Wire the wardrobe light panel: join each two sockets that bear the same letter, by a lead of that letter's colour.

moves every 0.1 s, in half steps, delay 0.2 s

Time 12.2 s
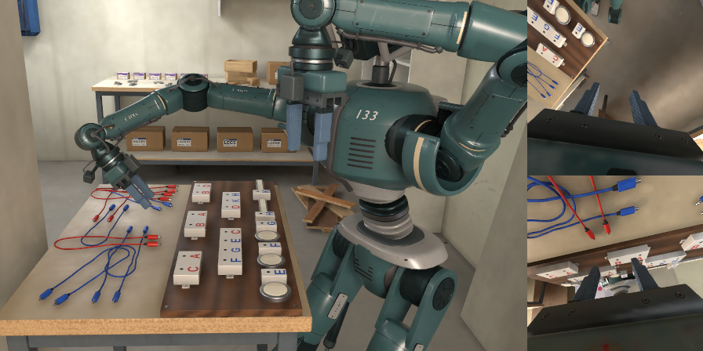C518 R430621542565576506491499600047e452557579 L521556430500600500557500418046e596514416

R500530500500500500500 L553554427499494498500
R500516500 L545544438499496498500
R500504500 L536536451500496500500
L523530469
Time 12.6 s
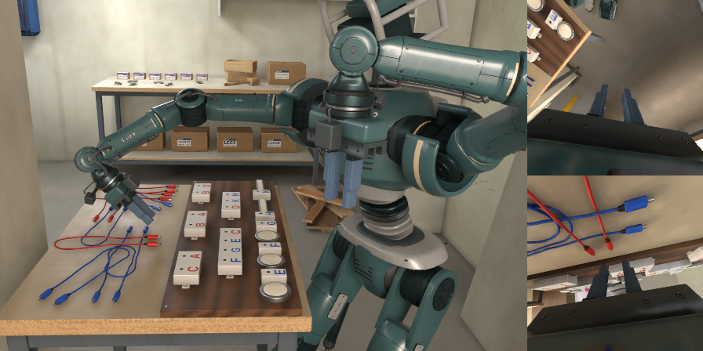C518 R430629542567574506491499600026e452563577 L532569414500600500561500421026e607528409

L513526485e511526490
L505516493e503518492
L501504497
hold
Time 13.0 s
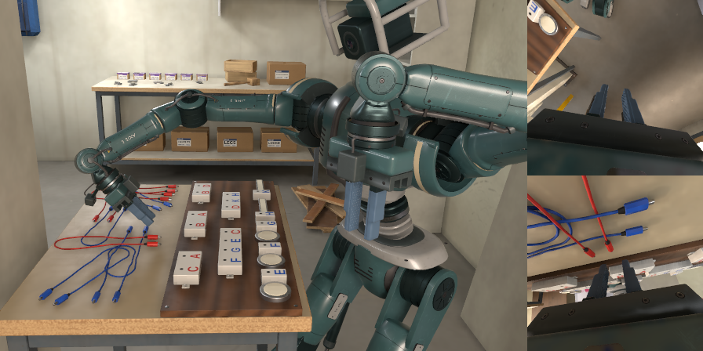C518 R430629542566575506491499600026e452562577 L537575408500600501562501422026e611534407

hold
hold
hold
hold
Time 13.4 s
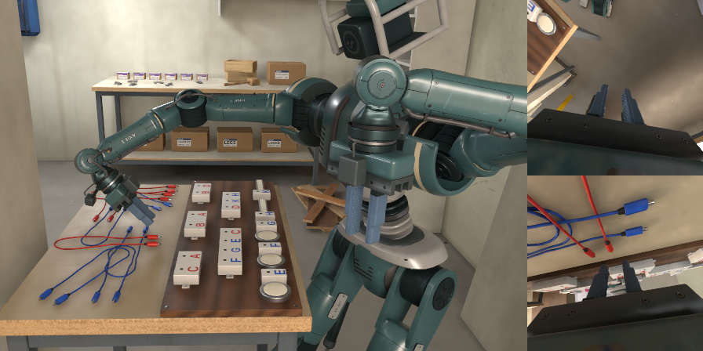C518 R430629542566575506491499600026e452562577 L537575408500600501562500422026e611534407

hold
L499500498
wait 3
R501514497
R500528496
R501534497
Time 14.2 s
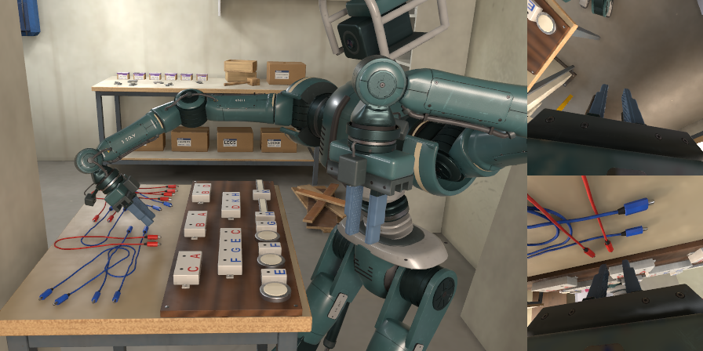C518 R430630542566575506491499600026e452563577 L537575407500600500562500422026e611534407

R500534500
R500530500
R500526500
R500520500
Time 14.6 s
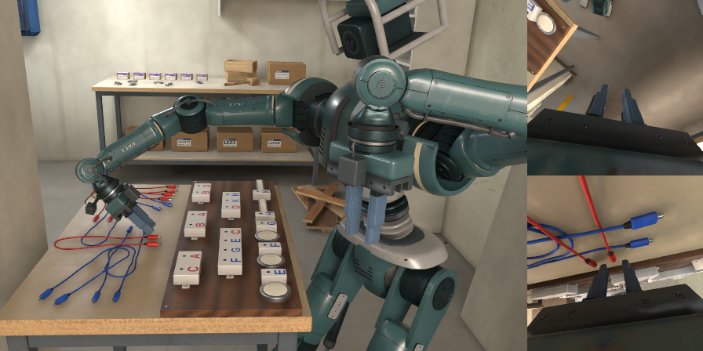C518 R430637541566574506491499600026e452568574 L537575407500600500562500422026e611534407

R500514500500500500481
hold
R500506504
hold
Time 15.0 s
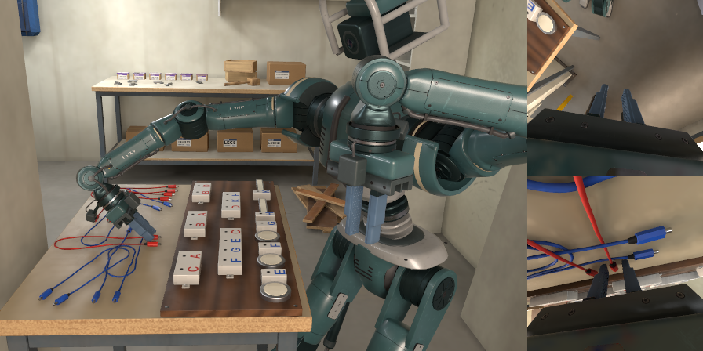C518 R430640541567574506491500600017e452570572 L537575407500600501562500422026e611534407

R499504507
R501490506
R500470504501500502500
R501448497500504509500
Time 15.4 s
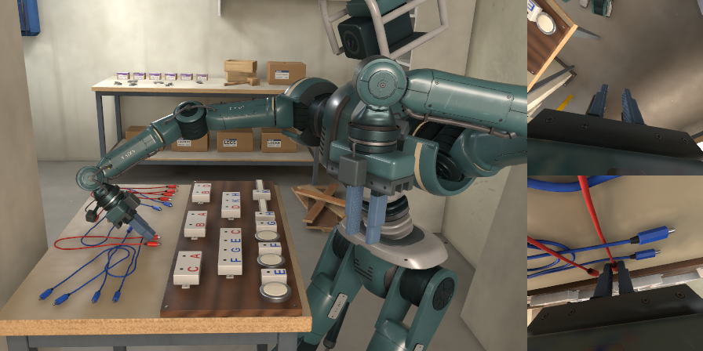C518 R430640541567574506492500600011e452569573 L537575407500600501562500422026e610534407

R503438492499512516500
R507436488500520527500
R511440481500524536500
R516448470502526539500
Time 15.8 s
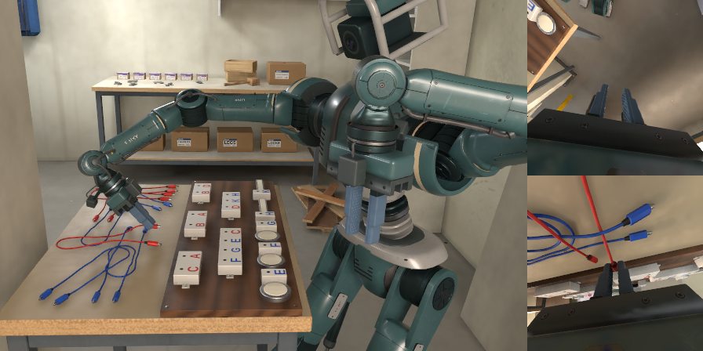C518 R430629540559580502498499600011e453557586 L537575407500600501562500422026e610534407

R521458461502528539500e519462553
R524470454506528539500e515468530 L500500500
R526478449508528538500e508470507
R528486444510526538500e503466483
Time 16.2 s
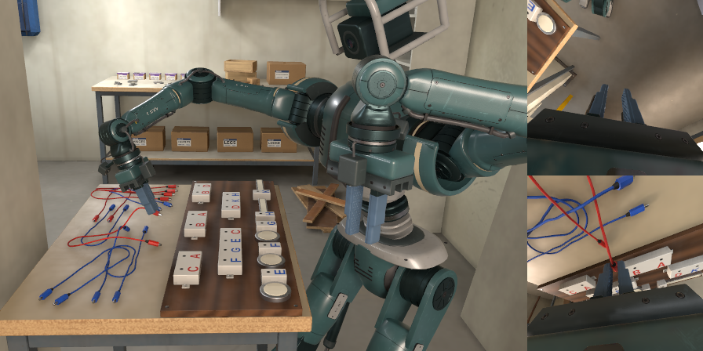C518 R434618533532595494519500598011e457547597 L537575407500600501562500422026e610534407

R530492443511526537500
R530496443514528538500
R529498446516528537500e493470423
R528500444518528536500e494478407
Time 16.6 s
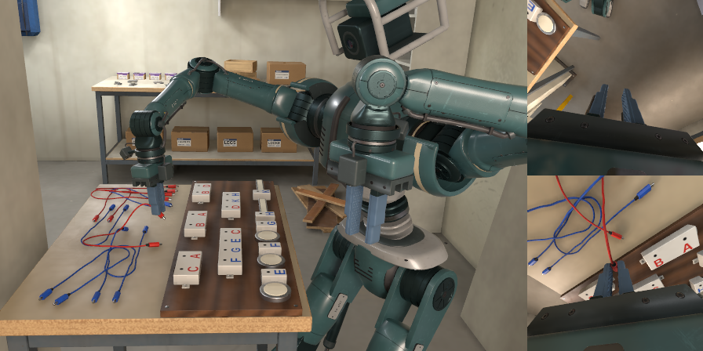C518 R440616521502600500538499592011e457539589 L537575407500600501562500422026e610534407

R528502444520528535500e500482388
R528502444521528534500
R527504446523528533500
R525506447527528531500
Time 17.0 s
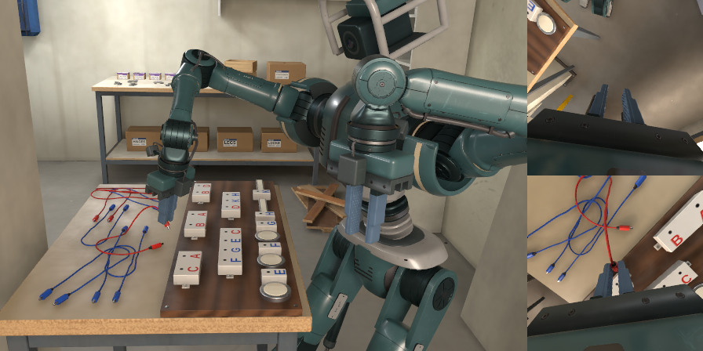C518 R447616509476596517557500582011e457535565 L537575407500600500562500422026e610534407

R525506447528528529500
R528508444528528529500
R530512443527526527500
R530522447520518519500
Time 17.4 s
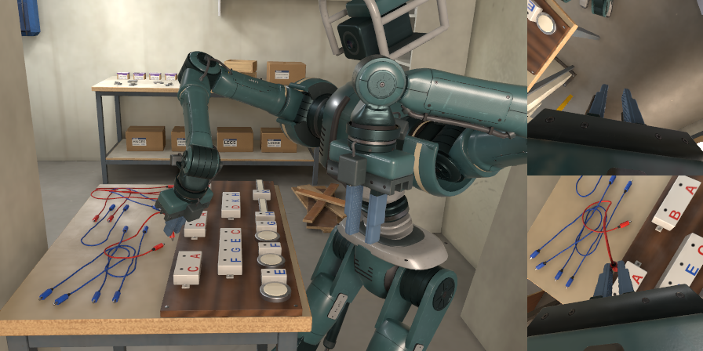C518 R453617495461580546576500565011e466538535 L537575407500600500562500422026e610534407

R526530458513510509500
R514530475506504504500
R504528489
R501518497
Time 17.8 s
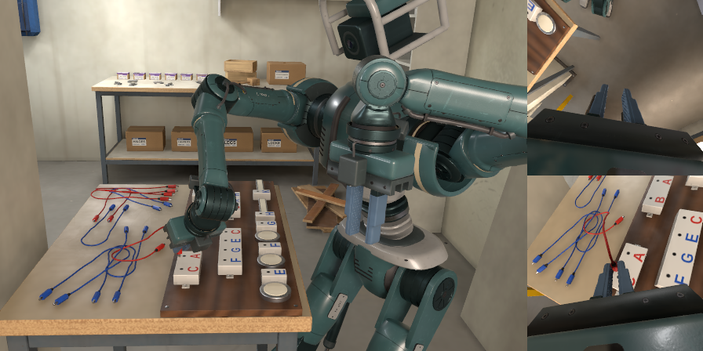C518 R458622486459570559582500557011e475549519 L537575407500600500562500422026e610534407

hold
R500500500
hold
hold
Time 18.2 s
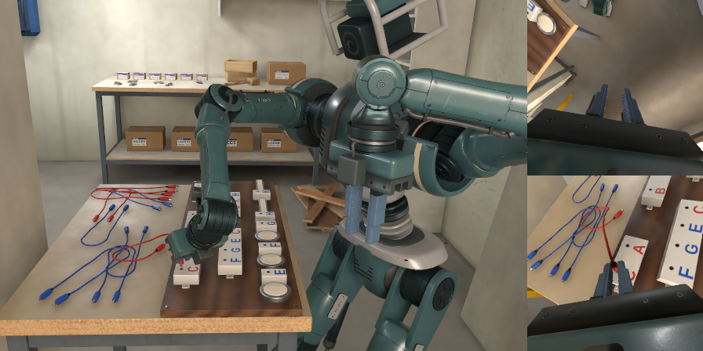C518 R458625486459570559582500558011e475550518 L537575407500600500562500422026e610534407

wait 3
R500502500
R500506500
R502510499
R502512499
R500510500
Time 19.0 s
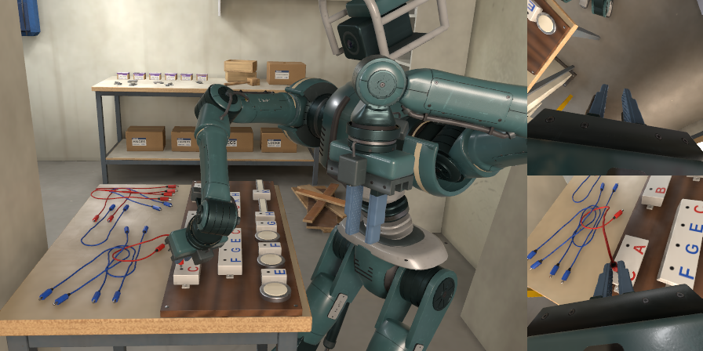C518 R458626486459570559582500558011e475551518 L537575407500600501562500422026e611534407

R500512500
R500516500
R500518500
R500520500
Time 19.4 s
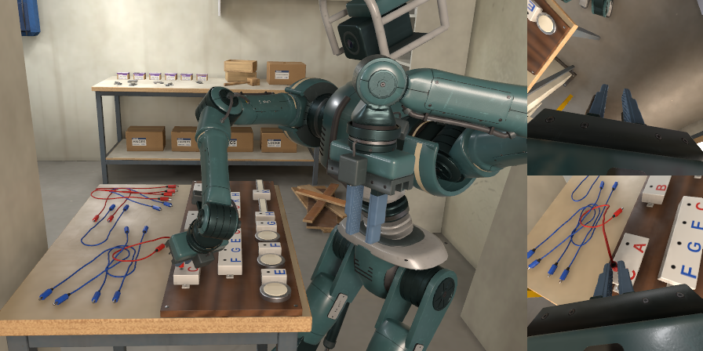C518 R458628486458569559582500557011e476552518 L537575408500600500562500422026e611534407

R500524500
R500524500
hold
hold
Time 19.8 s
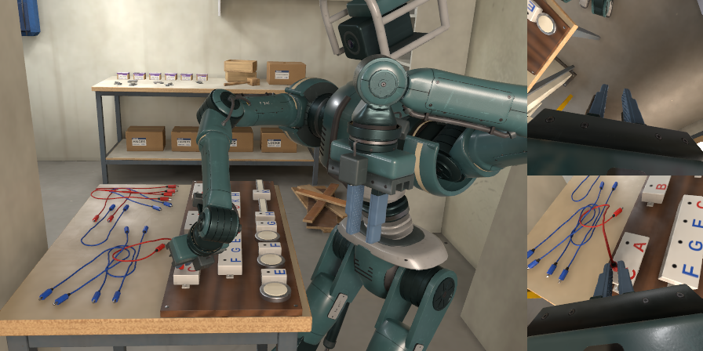C518 R458629486458568560582500557011e476554517 L537575408500600500562500422026e611534407

R500508500499500498500
R500502500500500500515
R500500500
hold
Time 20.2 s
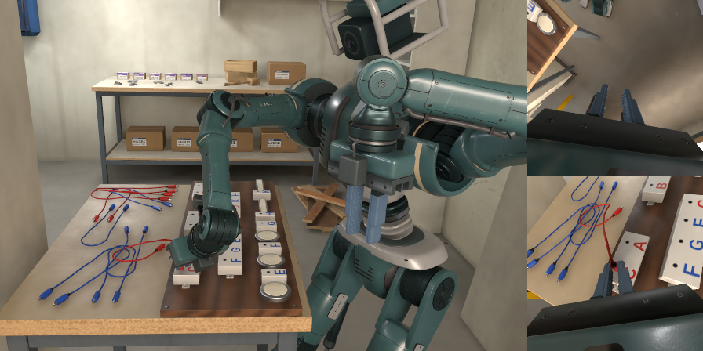C518 R458629485458568560582500557014e477554517 L537575407500600501562500422026e611534407

hold
R501498497
R507496488
R517492476
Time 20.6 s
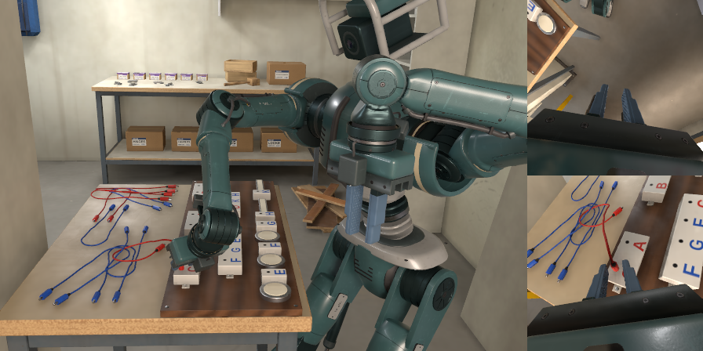C518 R458629485458568560582500557026e477554517 L537575407500600500562500422026e610534407

R529484463
R532472455
R526448463
R518426473
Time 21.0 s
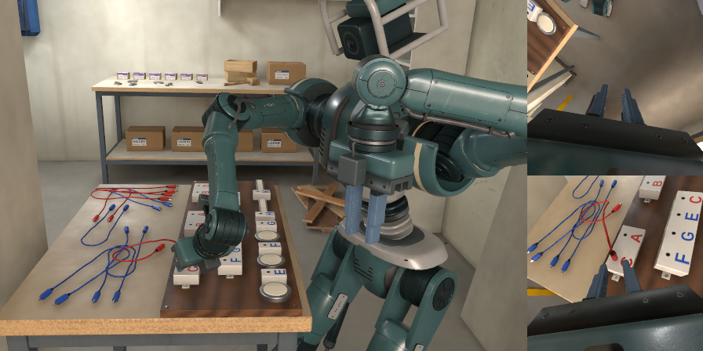C518 R464625478458568560582500557026e482554512 L537575407500600500562500422026e610534407

R511416481
R507416488
R505428493
R504442496
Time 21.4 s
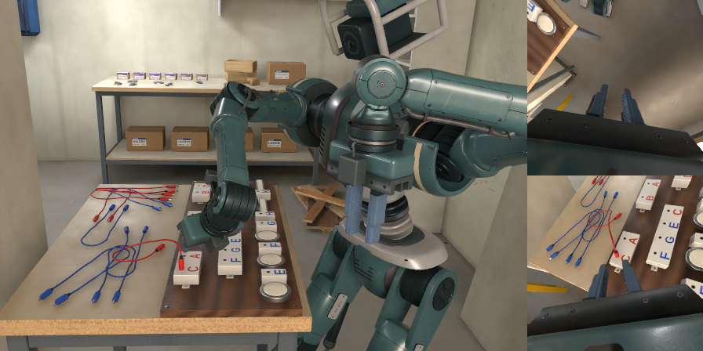C518 R467607473458568559582500558026e485546511 L537575407500600500562500422026e610534407

R502458495e513476498
R504472494500502500500
R504488496
hold
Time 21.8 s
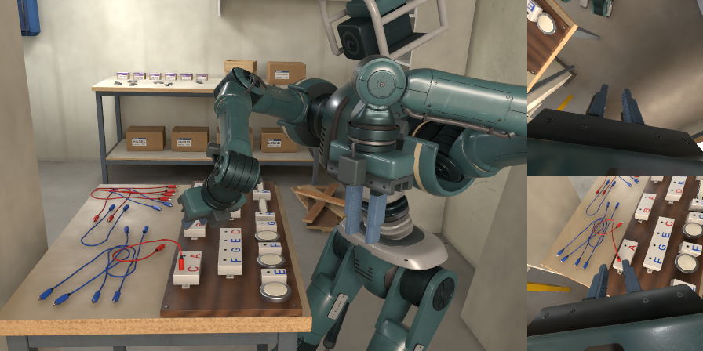C518 R468597472458568560582500557026e488540511 L537575407500600501562500422026e610534407

R500500500
hold
B501500499
B502497493
B503491480
B504485465
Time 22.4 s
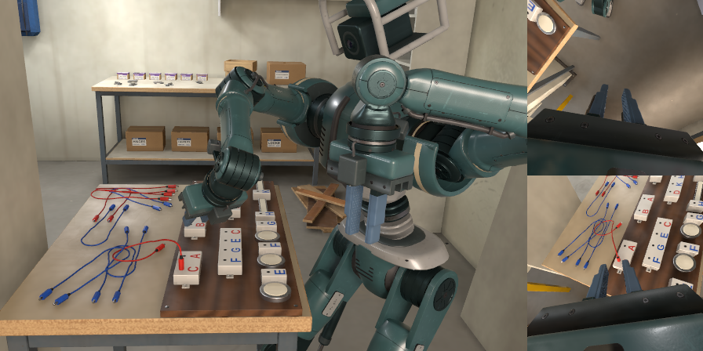C518 R468597472458568560582500557026e487540512 L536575407500600501562500421026e609534407

B505479452
B506474442
B506471435
B506470430
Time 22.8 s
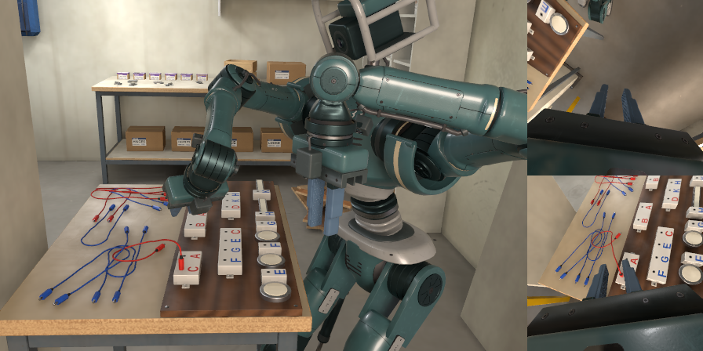C518 R456597490466568565589500546026e479540530 L516575418500600501552501415026e585534409

B507469429
B507470431
B506472436
B505475444
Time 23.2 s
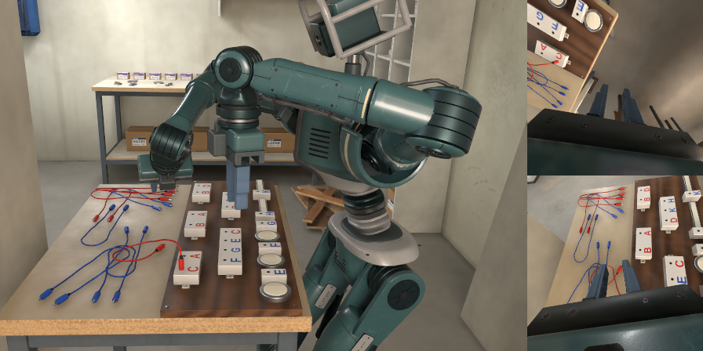C518 R440597526481568570596500526026e471540560 L483575443500600500533500405026e548534419

B505480455
B504486467
B502492481
hold
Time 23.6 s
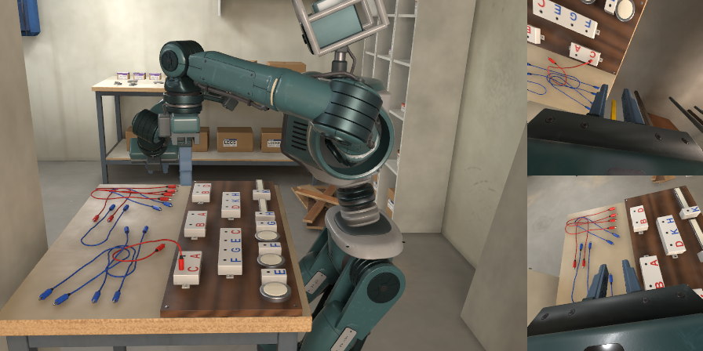C518 R433597555492569572599500510026e469540581 L462575466501600500517500401026e525534431

hold
hold
hold
hold
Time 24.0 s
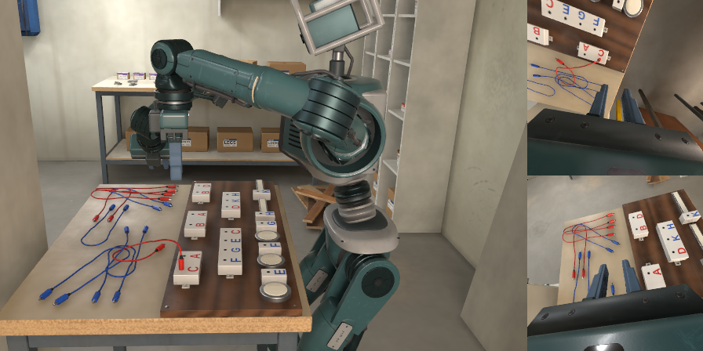C518 R433597558494568573600500508026e470540583 L461575468500600500515500401026e524534431

hold
hold
R504494522497500499500 L493516517501498497500
R508488547493502499500 L487534538501494493500
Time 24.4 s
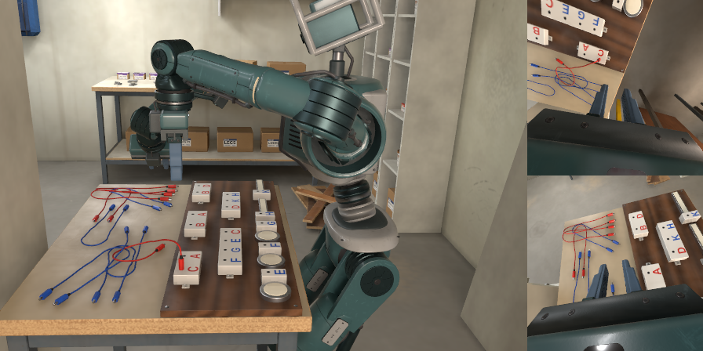C518 R433597558494568573600500508026e469540583 L460575468500600500515500401026e524534431

R510482571483506497500 L481548556501482484500
R513476585474508497500e498428617 L476554568505472475500
R516474590470510499500e511428626 L472554574510466471500
R517474590469512500500e517450634 L473548576513464471500
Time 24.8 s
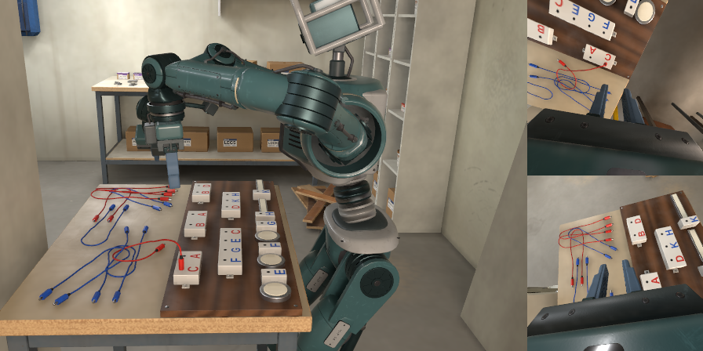C518 R436592575497578562600500504026e467529602 L455586482515599504531500405026e513531437

R517474590468512498500e524468638 L471542577515464472500
R516472590470512499500 L470538579515466472500
R516474590471512501500 L470536579518466473500e436522543
R516474590471512501500 L468534580521464474500e445528538
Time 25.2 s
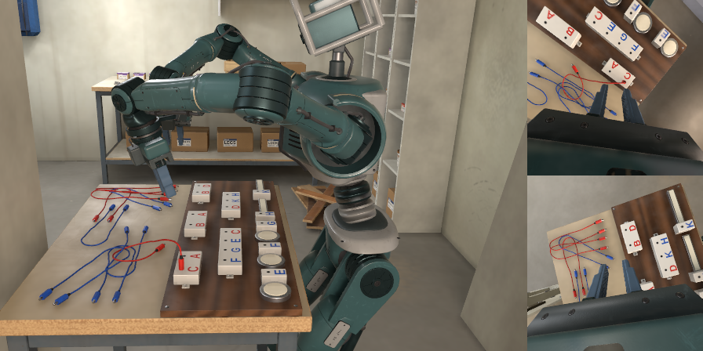C518 R439587593501590544600500496026e473520633 L450594497531593519552499415026e496532448

R517474592476512501500 L469536578522464476500e453534532
R515474593482512500500 L469538578522464478500e460542527
R516474595493510499500 L469544573526464480500e469550518
R517476594500510500500 L472554565527464482500
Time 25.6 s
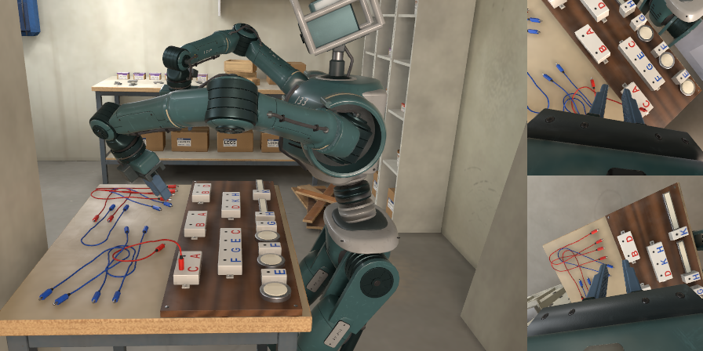C518 R443581613503597526599500488026e486522659 L443603515540581542574499432026e485540456

R515478580502510499500 L478568546527464482500
R511482564502508499500 L486578531527468487500
R507488546 L492576515519478493500
R505492533 L496564504510488497500
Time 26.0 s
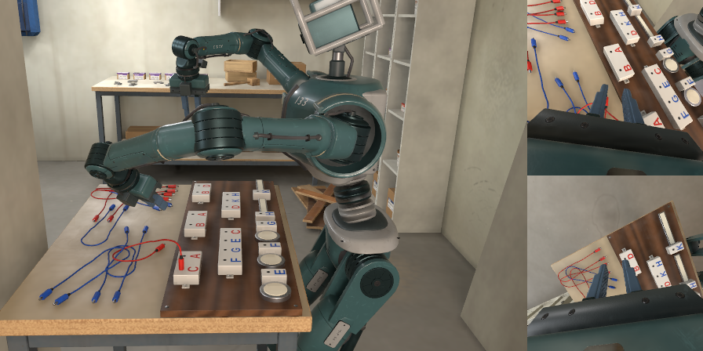C518 R446577631505597525598500481026e496526671 L438617526535565567589499454026e481555456

R503496519 L498546501e496526504
L500534500e495512507
L500518500
hold
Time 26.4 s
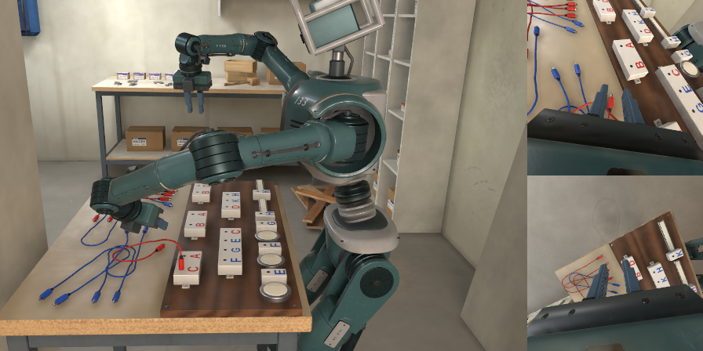C518 R447576636505597525598500481026e498527674 L438628527533561572591500459026e480562457

hold
hold
hold
hold
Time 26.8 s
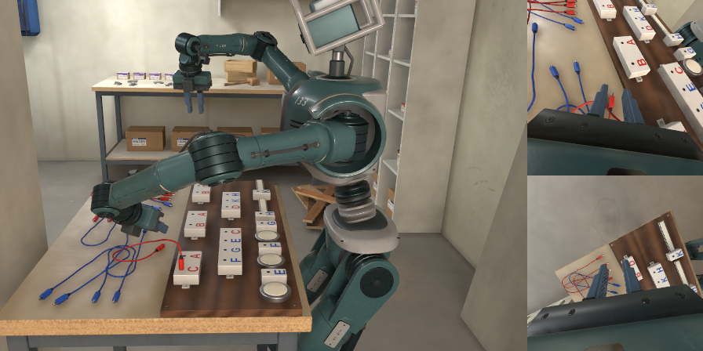C518 R447576636505597526598500481026e498527674 L438629527533562572591500459026e480562457

hold
L502500499
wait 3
L498516496500492500494
L497530495500488500500
L498538496500492500500
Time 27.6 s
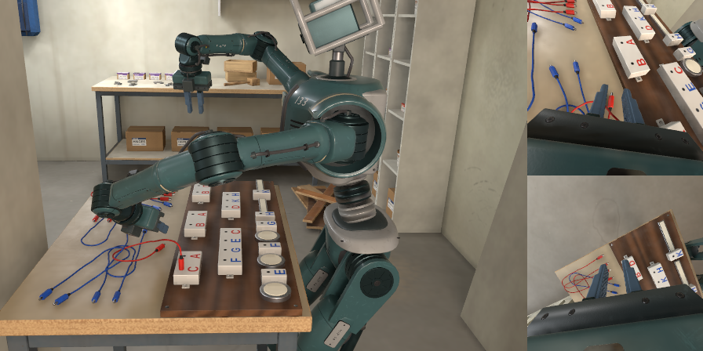C518 R447576636505597526598500481026e498527674 L438630527531562572592500461023e480562456

L499540498500496500500
L500536500
L500528500
L500520500
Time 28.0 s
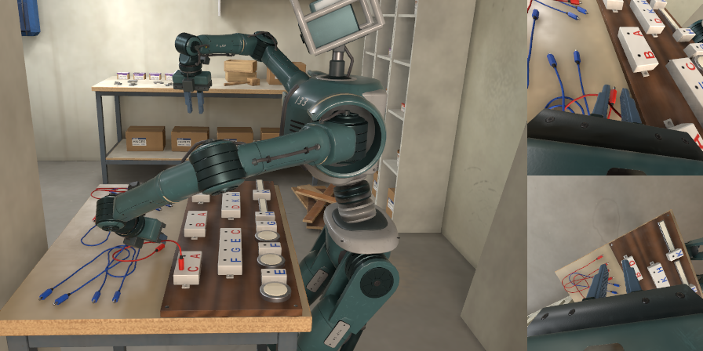C518 R447576636505597526598500481026e498527674 L438638526528562574593500464020e481567456

L500514500
hold
hold
L500502500500500500490
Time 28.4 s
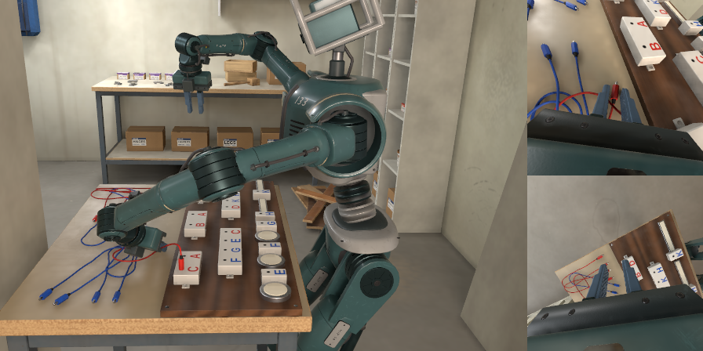C518 R447576636505597526598500481026e498527674 L438642526528561574593500464020e480569457

L500502500500500500490
L498502501500500500491
L498502501500500500494
hold
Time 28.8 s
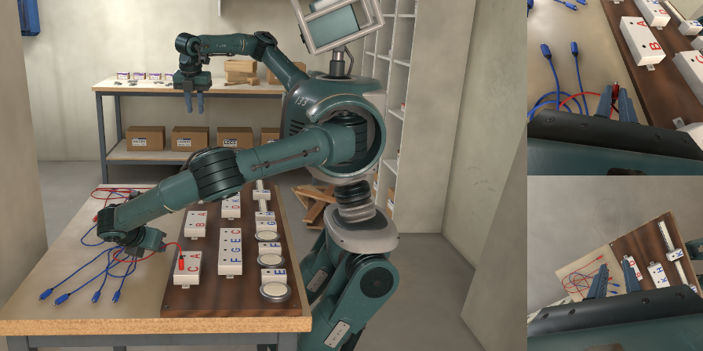C518 R447576635505597526598500481026e498527674 L438642526528561574593500464012e480569457

hold
hold
L500492500
L500480500
L500470500
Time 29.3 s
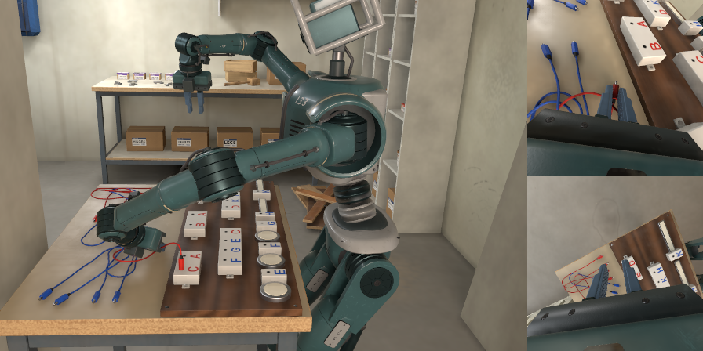C518 R447576636505597526598500481026e498527674 L438641526528561574593500464011e480569457

L501468502
L500480500
hold
hold
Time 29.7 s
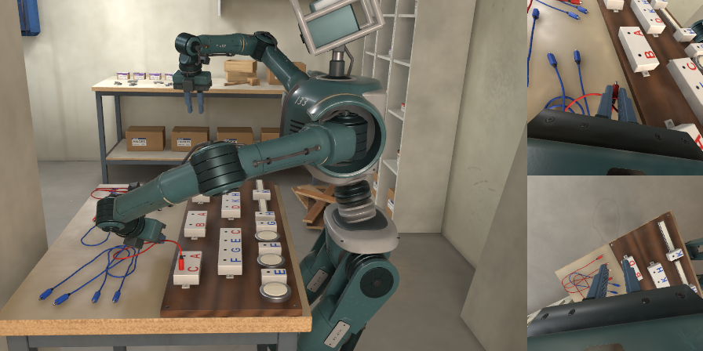C518 R447576636505597526598500481026e498527674 L438635526528561574593500464011e481566456

hold
L503476501500498500500e504476494
L503450501498492501500
L505434502498476501500
L514430502500462500500
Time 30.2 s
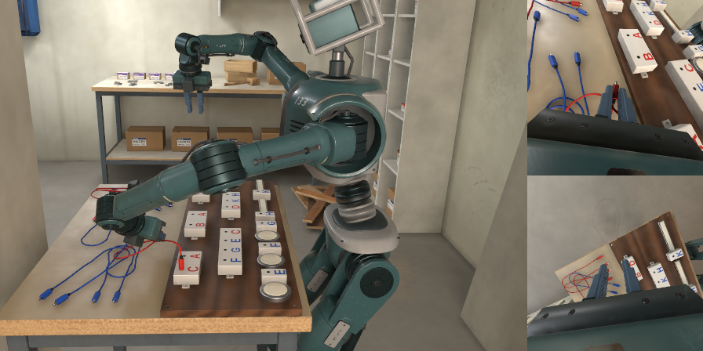C518 R447576636505597526598500481026e498527674 L438632526527562574594500466011e482561454

L525438505500454500500
L535452507496452500500
L538470510483460497500
L538484513471468496500e518418509
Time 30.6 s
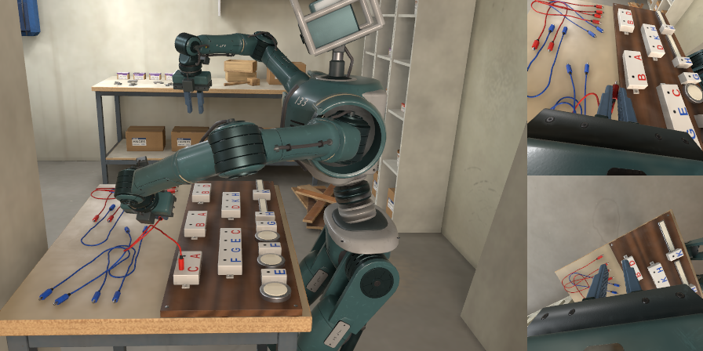C518 R447576635505597526598500481026e498527674 L442618527504563578600500495011e495550442

L533492513462472494500e500404536
L532496511458474492500e487392564
L531500509458474487500e482392585
L530500507460474486500e484400599
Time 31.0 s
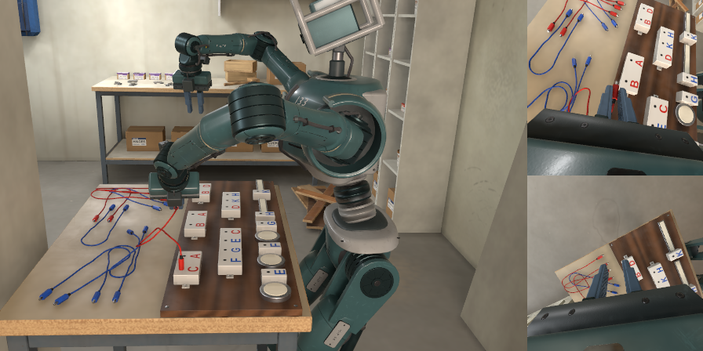C518 R447576635505597526598500481026e498527674 L450614530488579560598500520011e497529449

L529502505459474485500e486418603
L529504504461474484500e486444594
L529504505462474481500e480470577
L530502507463474478500e475492562
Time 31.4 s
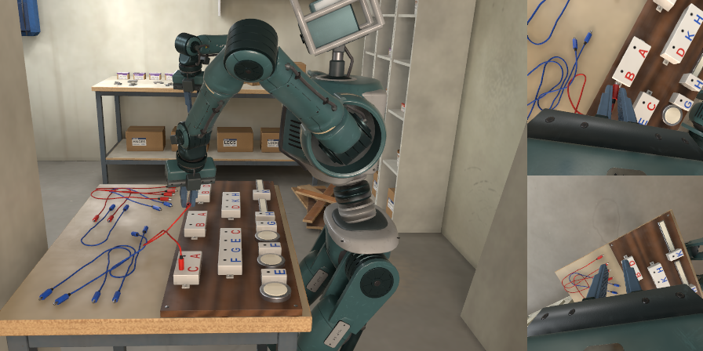C518 R447576636505597526598500481026e498527673 L456614531488595529592500538011e494511470

L530504507464476477500e467510550
L529506505464476477500e463522543
L529506505465474475500e459532538
L529506505467474474500e461534544
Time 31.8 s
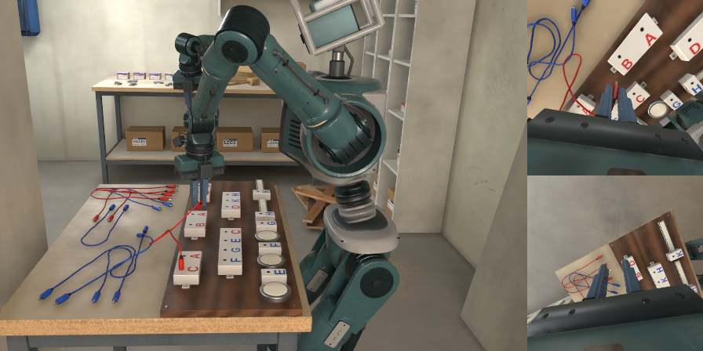C518 R447576636505597526598500481026e498527674 L463615532500600500583500555011e487512483

L531506505468476471500
L531508505470476470500
L531510505471478468500e463548538
L530514503472480467500e462560528
